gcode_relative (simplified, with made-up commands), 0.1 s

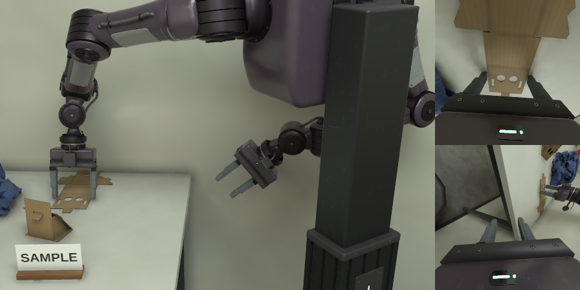R 236 90 69, 52 54 -67, 46 48 74, 45. L 493 404 14, -21 13 -97, -53 -85 0, 89. Base. Camera -831 787 660, 79 -49 -36, -52 -85 1

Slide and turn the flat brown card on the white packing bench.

T2 G91 G1 X-11.6 Y-8.6 Z1.1 A0.0 B0.0 C3.3 S86.4
